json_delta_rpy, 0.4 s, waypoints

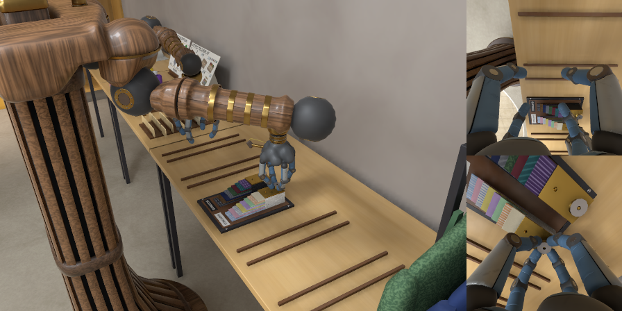R 566 -194 87, -1 0 -100, 98 -20 -1, 22, tips 0 -21 179, 21 0 178, 0 21 179, -21 0 178. L 410 142 206, 0 0 -100, 73 68 0, 100, tips 0 60 179, 60 0 179, 0 -60 179, -60 0 179. Base. Camera -183 -1224 928, 42 76 -49, 86 -50 -4

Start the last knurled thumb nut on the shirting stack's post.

{"right": {"position": {"x": 0.2, "y": 0.9, "z": -0.5}, "rotation": {"roll": 0.2, "pitch": -0.3, "yaw": -41.7}, "grip": 0.04, "thumb": {"thumb_x": -1.0, "thumb_y": 13.8, "thumb_z": -7.0}, "index": {"index_x": -17.8, "index_y": 1.8, "index_z": -9.4}, "middle": {"middle_x": -2.5, "middle_y": -20.7, "middle_z": -11.0}, "ring": {"ring_x": 18.1, "ring_y": -2.2, "ring_z": -10.0}}, "left": {"position": {"x": 0.0, "y": 0.2, "z": -0.4}, "thumb": {"thumb_x": 0.0, "thumb_y": 0.2, "thumb_z": 0.0}, "index": {"index_x": 0.2, "index_y": 0.1, "index_z": 0.3}, "middle": {"middle_x": -0.2, "middle_y": -0.1, "middle_z": 0.2}, "ring": {"ring_x": 0.0, "ring_y": -0.6, "ring_z": 0.2}}}
